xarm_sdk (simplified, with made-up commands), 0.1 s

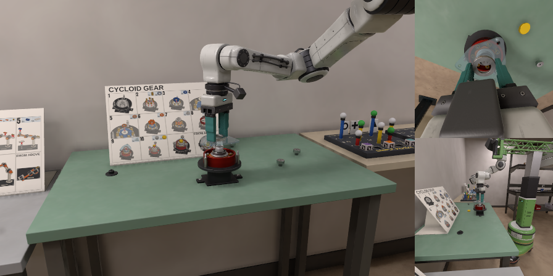R 590 321 145, 0 0 -100, 63 -77 0, 51. Base. Camera -262 557 389, 93 -23 -28, -24 -97 -1
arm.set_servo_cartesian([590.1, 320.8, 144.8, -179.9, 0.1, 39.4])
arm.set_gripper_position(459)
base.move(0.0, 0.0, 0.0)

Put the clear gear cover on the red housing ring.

arm.set_servo_cartesian([589.0, 315.2, 128.4, -180.0, 0.2, 39.4])
arm.set_gripper_position(369)
base.move(0.0, -0.2, 0.0)
